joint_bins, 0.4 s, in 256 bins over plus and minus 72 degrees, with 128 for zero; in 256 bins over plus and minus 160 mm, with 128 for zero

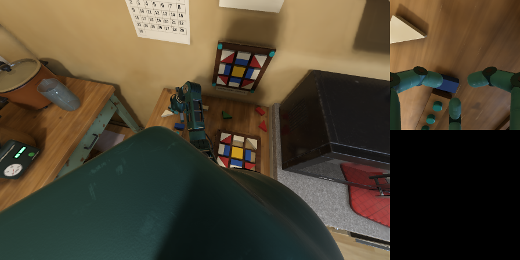R joints -60 32 81 35 -92 125, 271 462 67, 0 0 -100, 55 -84 0, 40, tips 0 -28 136, 24 14 136, -24 14 136. Torso joints 726. Base. Head 54 62. Camera 68 52 742, 27 37 -89, 81 -59 0

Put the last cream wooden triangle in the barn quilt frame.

115 152 81 128 147 116 68 128 128 128 128 128 128 128 128 128 128 128 128 128 128 128
